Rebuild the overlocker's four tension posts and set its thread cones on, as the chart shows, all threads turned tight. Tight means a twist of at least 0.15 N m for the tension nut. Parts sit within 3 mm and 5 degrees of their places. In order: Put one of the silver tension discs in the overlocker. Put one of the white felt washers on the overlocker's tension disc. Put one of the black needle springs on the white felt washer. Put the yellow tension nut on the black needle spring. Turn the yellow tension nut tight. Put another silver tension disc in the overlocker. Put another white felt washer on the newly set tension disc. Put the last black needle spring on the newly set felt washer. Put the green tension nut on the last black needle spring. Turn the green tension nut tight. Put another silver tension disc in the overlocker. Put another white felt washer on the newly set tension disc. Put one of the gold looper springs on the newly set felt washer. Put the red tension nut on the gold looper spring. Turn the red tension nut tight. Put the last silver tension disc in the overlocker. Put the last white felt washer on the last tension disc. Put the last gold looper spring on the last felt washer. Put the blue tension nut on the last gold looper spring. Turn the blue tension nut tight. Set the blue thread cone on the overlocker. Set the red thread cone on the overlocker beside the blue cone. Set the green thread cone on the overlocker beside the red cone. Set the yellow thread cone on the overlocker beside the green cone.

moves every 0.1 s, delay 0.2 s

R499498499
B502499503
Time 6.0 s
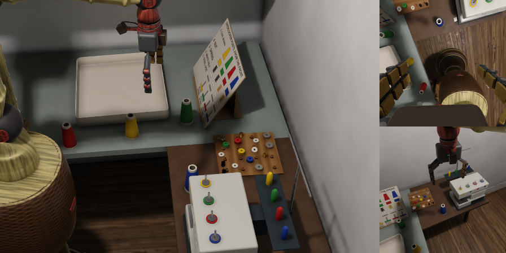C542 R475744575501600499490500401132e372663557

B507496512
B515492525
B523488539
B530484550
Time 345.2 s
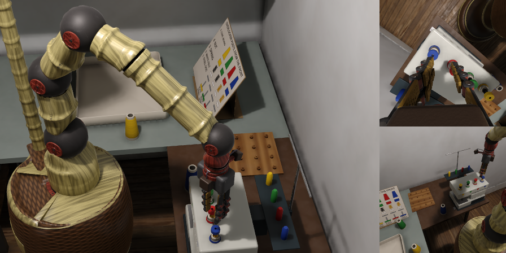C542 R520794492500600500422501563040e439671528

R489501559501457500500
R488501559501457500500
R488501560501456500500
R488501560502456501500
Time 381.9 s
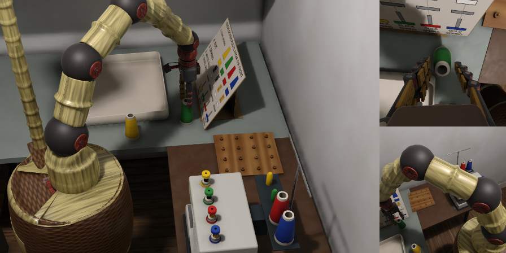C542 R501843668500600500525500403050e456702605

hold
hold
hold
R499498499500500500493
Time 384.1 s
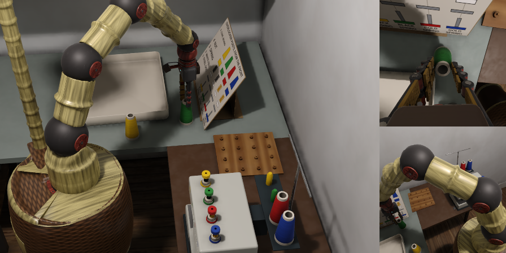C542 R501842668500600500525500403035e456701604

R506448480
R510457467500499501500
R514466456
R516474450
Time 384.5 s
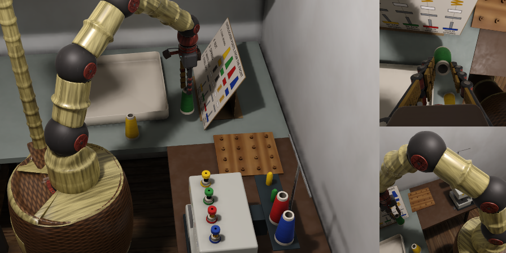C542 R502823664501600500525500403033e451691595

R516478447499499500500
R515479447
R515478447499499500500
R516479447499499500500
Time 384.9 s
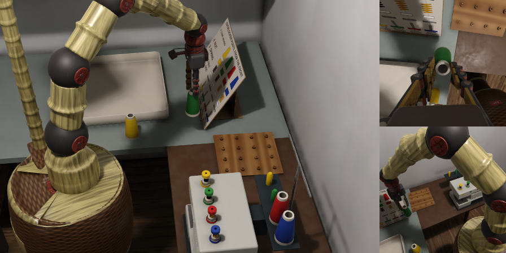C542 R508812645500600501526501404033e449682582

R517479448
R516479448499499500500
R516478447
R517478447499499499500
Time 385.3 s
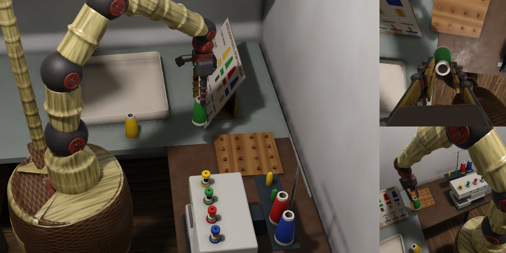C542 R515804624500600501528501404033e446676569

R517479447499499499500
R516479447499498500500
R516479447
R517479447
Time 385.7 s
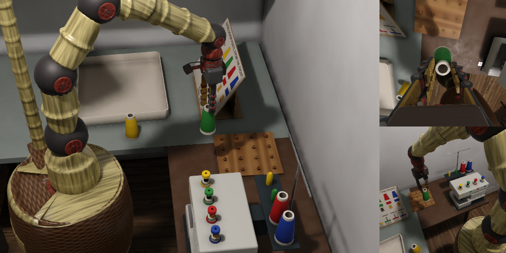C542 R521796603500600501529501404033e443672559

R517479447500499499500
R517479447
R516480447499499500500
R517481447
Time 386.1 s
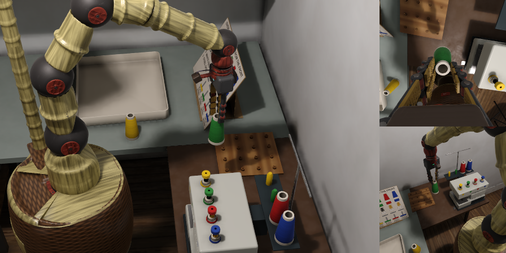C542 R528788582500600501531501405033e440670551

R518484446499499500500
R518487445
R517491444499499499500
R517493445499499499500
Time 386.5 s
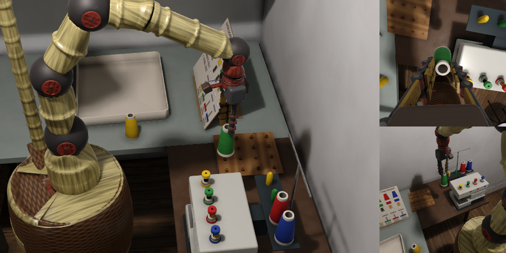C542 R535780561500600501532501405033e441669545

R517494445499499500500
R519494446499499500500
R525496450
R533498457499499499500
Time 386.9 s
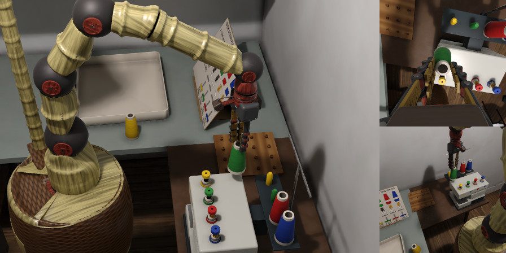C542 R541778542500600501533501406033e445670540

R543502475
R549505491
R544505502
R533504505
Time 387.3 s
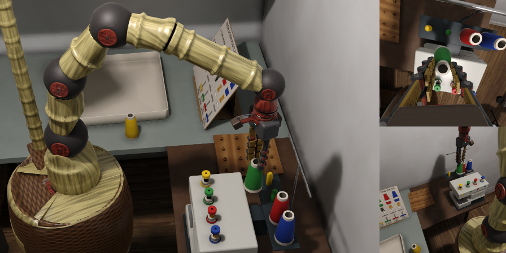C542 R555777522499600501534501406033e457674534

R516500503
hold
R498497500
R498498501
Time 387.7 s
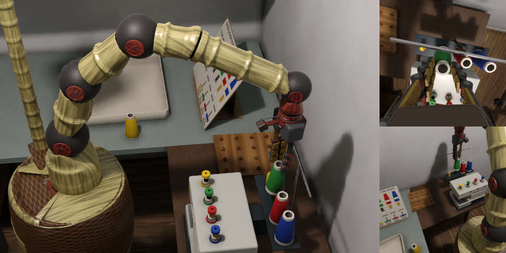C542 R570780523499600500534500406033e469680534

hold
hold
hold
R498498502
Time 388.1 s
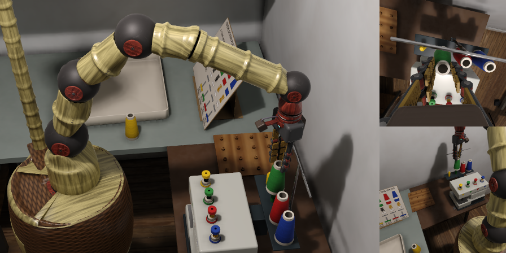C542 R569779522500600500534500406033e469680534

hold
R498498502
hold
hold
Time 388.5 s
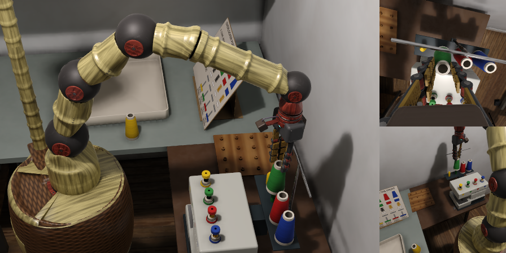C542 R569780523500600500534500406033e469680534

R499501501
R500504501
R499507501
R499508500
